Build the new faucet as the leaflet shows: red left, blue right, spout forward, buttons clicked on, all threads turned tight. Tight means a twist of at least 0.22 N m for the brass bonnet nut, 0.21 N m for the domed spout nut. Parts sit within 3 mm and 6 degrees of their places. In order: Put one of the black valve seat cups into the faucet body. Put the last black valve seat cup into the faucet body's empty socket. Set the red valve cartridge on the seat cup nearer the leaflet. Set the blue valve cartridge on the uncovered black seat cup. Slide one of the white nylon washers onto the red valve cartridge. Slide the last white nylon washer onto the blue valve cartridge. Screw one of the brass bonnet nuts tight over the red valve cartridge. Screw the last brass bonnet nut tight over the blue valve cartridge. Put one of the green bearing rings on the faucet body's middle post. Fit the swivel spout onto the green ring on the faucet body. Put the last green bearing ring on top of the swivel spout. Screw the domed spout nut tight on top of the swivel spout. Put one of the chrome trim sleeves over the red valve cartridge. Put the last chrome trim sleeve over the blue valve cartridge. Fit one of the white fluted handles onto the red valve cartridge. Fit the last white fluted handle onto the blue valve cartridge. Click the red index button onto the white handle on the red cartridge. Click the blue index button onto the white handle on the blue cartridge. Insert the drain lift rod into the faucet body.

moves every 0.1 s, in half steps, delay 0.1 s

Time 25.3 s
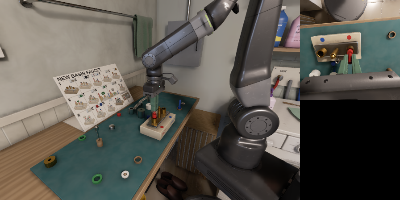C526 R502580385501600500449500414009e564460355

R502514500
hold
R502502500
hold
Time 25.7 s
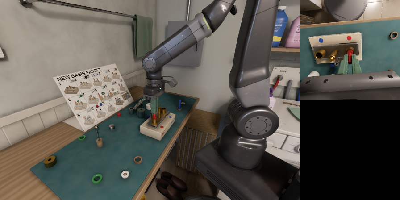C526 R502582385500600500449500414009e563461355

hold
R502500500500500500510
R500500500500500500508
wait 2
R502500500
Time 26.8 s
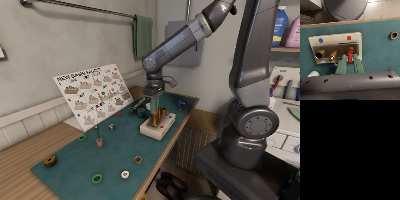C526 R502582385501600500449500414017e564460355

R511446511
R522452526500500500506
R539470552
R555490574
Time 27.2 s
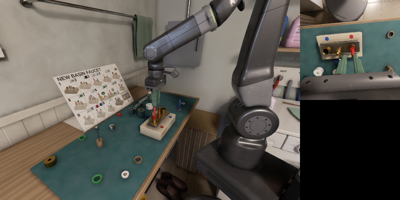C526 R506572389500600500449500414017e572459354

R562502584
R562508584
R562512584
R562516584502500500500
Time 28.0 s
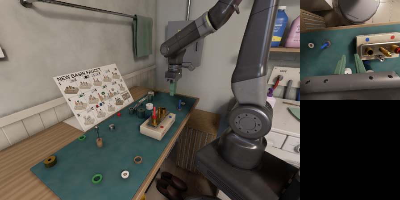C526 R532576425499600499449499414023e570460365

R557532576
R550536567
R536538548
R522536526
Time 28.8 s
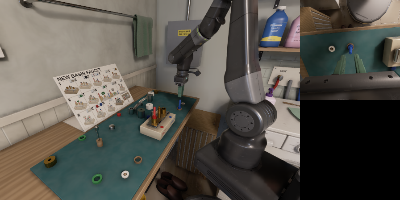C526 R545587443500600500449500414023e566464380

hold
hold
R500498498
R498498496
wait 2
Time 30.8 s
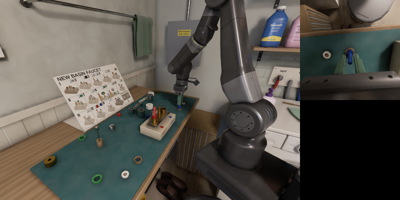C526 R545601443500600500449500414009e561468388

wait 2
R500500498500500500497
R500500498500500500497
R500498498500500500497
R502496498500500500497
R502482498500500500497
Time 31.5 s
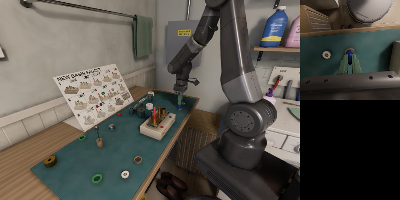C526 R545600443500600500449500414009e561468388

R498462498500500500497
R489444487500500500497
R481432472500500500497
R464434454500500500497
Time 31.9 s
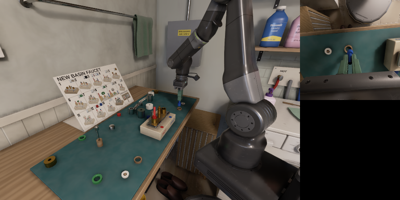C526 R543589440500600500449500414009e565464379

R452444439500500500497
R444456430500500500497
R443464428500500500497
R439472426498500502497
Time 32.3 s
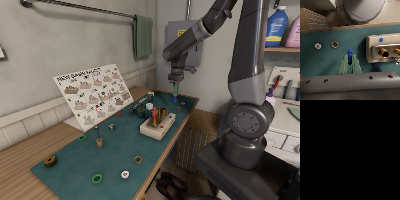C526 R531579426500600500449500414009e569461366

R439478426498500502497
R442486430498500500497
R448494437498500500497
R460506454498500502497
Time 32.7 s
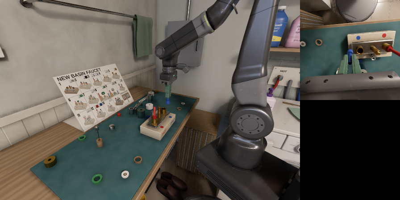C526 R519575411501600500449500414009e570460359

R477516472500500502497
R491512487500500500497
R498504496500500500497
R500500500498500502497
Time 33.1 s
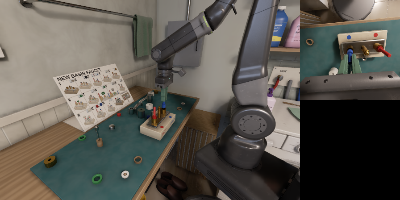C526 R515578407500600500449500414009e568460359

R500500500498500502497
R502500500500500500497
R502500500500500500497
R502500500500500500497
R502498500500500500497
R500502500502500500497
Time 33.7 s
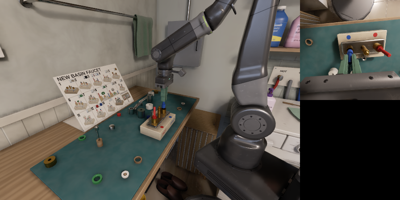C526 R515578407500600499449499414009e568460359

R500508500502500500497
R502514500502500500497
R502514500500500500497
R502514500500500500497
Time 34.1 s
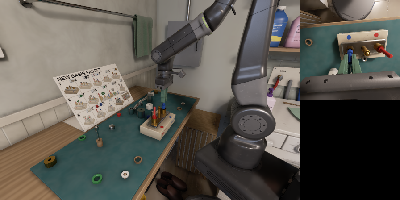C526 R515580407500600500449500414009e566460360

R502514500500500500497
R502512498500500500497
R500506498500500500497
hold
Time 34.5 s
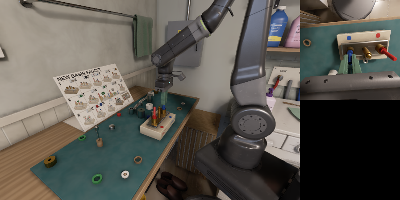C526 R515583407500600500449500414009e565461361

hold
R502500500500500500508
hold
hold
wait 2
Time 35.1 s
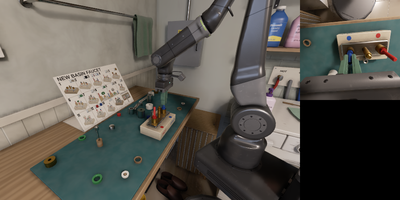C526 R515583407500600500449500414017e565461361

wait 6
R502500500
hold
hold
R502476500
R500454498
R495442487
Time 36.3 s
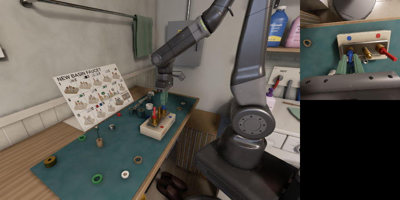C526 R515579407500600500449500414017e568460359

R487444471500500500518
R471462441
R460484416
R455498405
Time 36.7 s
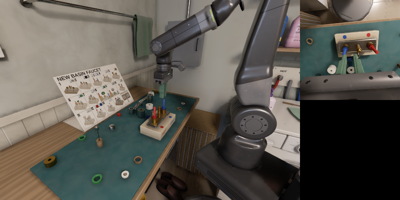C526 R511570398500600500449500414017e574459354

R455506403
R455512403
R455516403
R455520405
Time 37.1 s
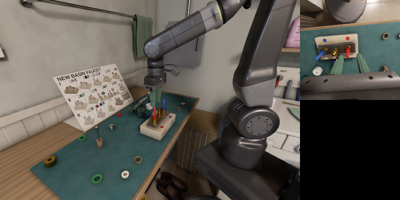C526 R501571377501600501449501414035e571459351

R455522405
R455526407
R455530407
R454536409
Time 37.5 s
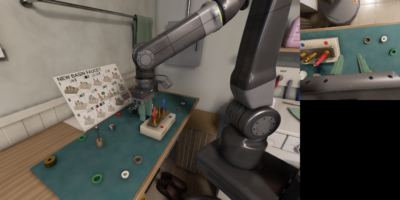C526 R491576356501600501449501414035e562461346

R456540411
R458546414
R462552418
R467562429
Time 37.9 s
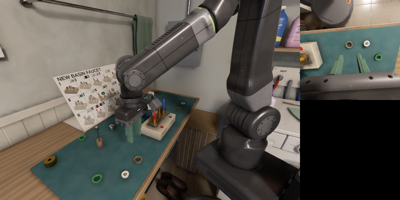C526 R481585337501600501449501414035e548465338

R473568443
R483562464
R492550483
R499528494
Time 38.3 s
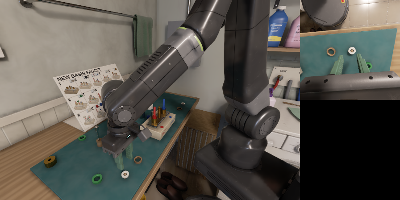C526 R476599326501600501449501414035e537472331

hold
hold
hold
hold
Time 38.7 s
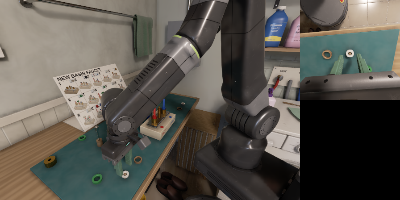C526 R476601325500600500449500414035e536472331

hold
R502516502
R502534502
R502536500
R502528500
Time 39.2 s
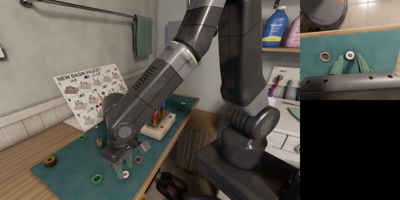C526 R476607325500600500449500414035e532474329

R502516502
hold
hold
R502498500500500502485
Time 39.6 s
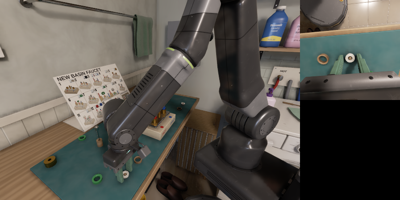C526 R476609326500600500449500414035e530475329

hold
hold
hold
hold
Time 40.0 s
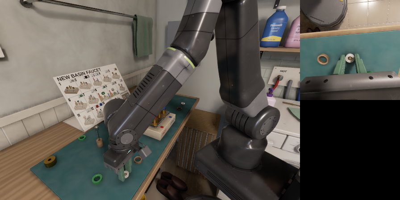C526 R476609325500600500449500414024e531475329

hold
R502498500500500500494
hold
hold
R502500502
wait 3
R502480502
R502460504
R507440515
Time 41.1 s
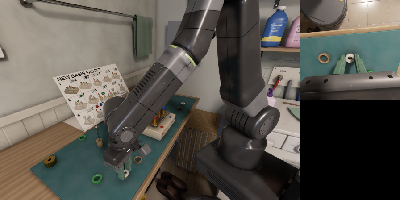C526 R476605326499600500449500414024e534473330

R513426527
R524426546
R530432563
R533442573
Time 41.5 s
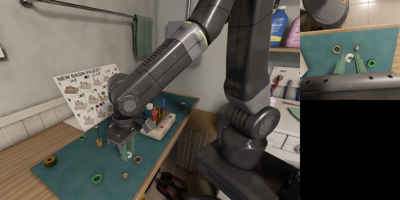C526 R480589335499600500449499414024e547466338

R537448580
R538454582
R538460584
R538466586
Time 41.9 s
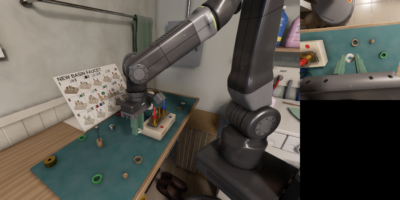C526 R488579353499600500449499414024e560461346

R538468586
R540472588
R542476588
R540484584
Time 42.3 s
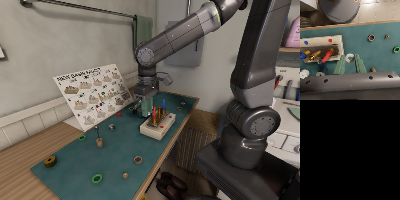C526 R497573372499600499449499414024e569459351

R535492578
R525506559
R515516536
R506512517
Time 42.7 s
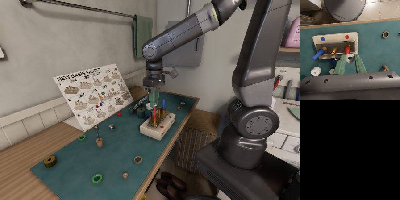C526 R502574384500600500449500414024e570459353

R504504504
hold
hold
R500506500
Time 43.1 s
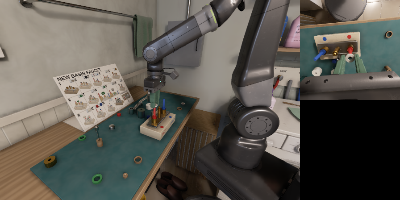C526 R503574385500600500449500414024e569459353

R500512500
R500516500
R502518500
R502526500
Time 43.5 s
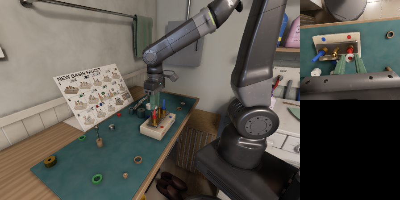C526 R503578385500600500449500414024e567460354

R502534500
R500538500
R500536500
R502528500
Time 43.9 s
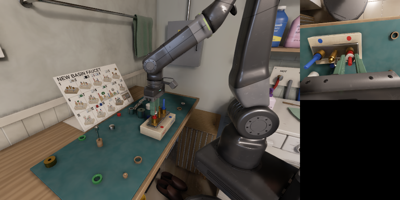C526 R502586385500600500449500414024e561461355

R502518500
R502508500
R502502500
hold
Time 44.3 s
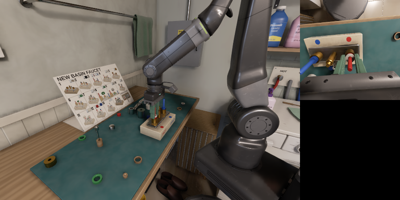C526 R503588385500600500449500414024e559462356

hold
R502500500500500500510
R502500500500500500508
hold
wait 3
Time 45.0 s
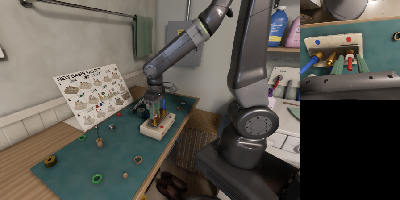C526 R503588385500600500449500414032e559462356

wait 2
R500478500
R500454500
R502442500
R506440505500500500503
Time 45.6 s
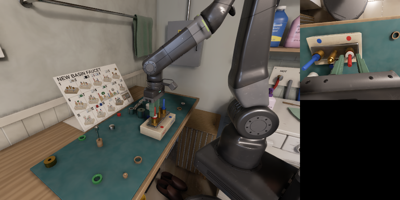C526 R502582385500600500449500414032e565460354

R518446524
R534458547
R548474567
R559488580
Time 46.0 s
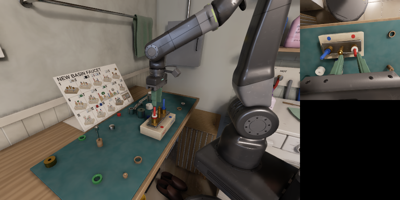C526 R507571392499600500449500414035e573459354

R560498584
R560504584
R560508586
R560512586
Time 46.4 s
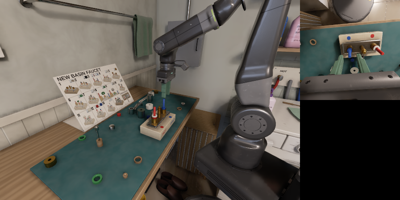C526 R520571410499600499449499414035e574459358

R560516584
R560520584
R560524584
R559528582
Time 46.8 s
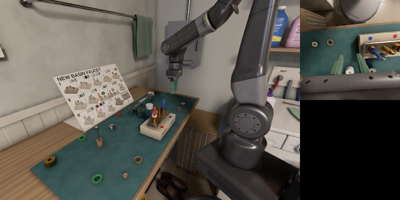C526 R533575429499600499449499414035e571461366

R557532582
R557538580
R555548576
R549556571
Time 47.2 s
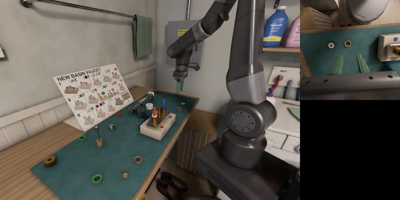C526 R546582446499600499449499414035e567464381

R543566558
R532570545
R520562526
R511548511
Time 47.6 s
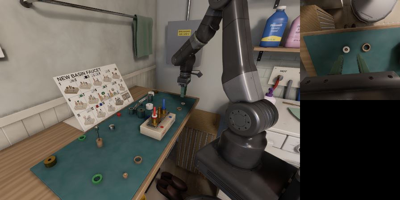C526 R554596458499600499449499414035e564471396

R504526500
hold
hold
hold
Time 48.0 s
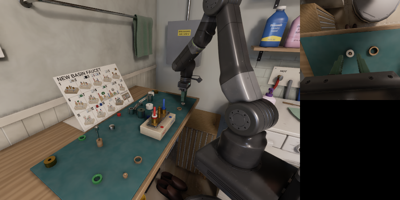C526 R555601459500600500449500414035e564472399

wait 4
R498498498
hold
hold
hold
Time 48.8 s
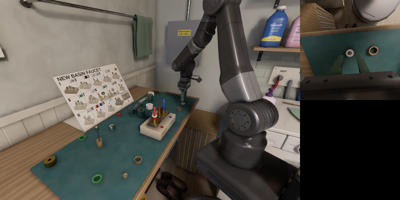C526 R554601459500600500449500414035e563472399

R502516498
R502534498
R502536498
R500528498500500500500
R500516498
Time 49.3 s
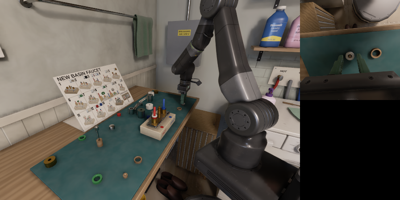C526 R555608459500600500449500414035e561476404

hold
hold
R500498498500500500485
R500498498
hold
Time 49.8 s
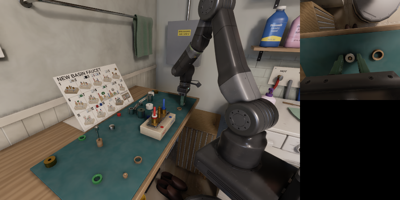C526 R555609459500600500449500414035e561476404

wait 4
R500498498500500500494
hold
hold
R502480498
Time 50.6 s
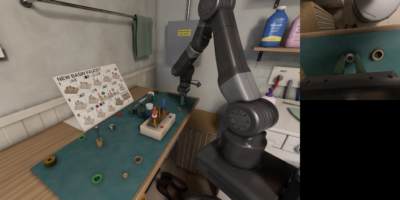C526 R554609459500600499449499414024e561476404

R500460496
R491438485
R480428474
R470426457
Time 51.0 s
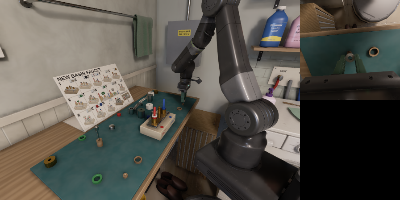C526 R553599457500600500449500414024e564470394

R461432444
R452440435
R448448431
R447454429
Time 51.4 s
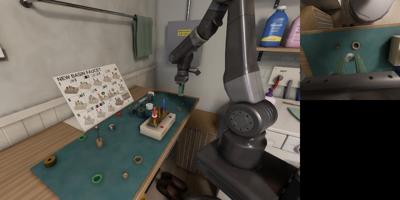C526 R544585445500600500449500414024e566464378

R447460425
R445464424
R445468424
R443472424
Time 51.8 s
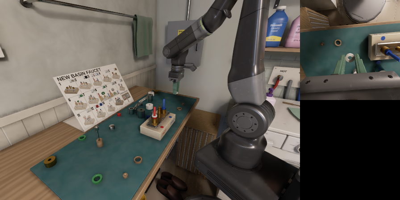C526 R532576429500600500449500414024e570460365

R443478424
R445484426
R450492433
R463506450
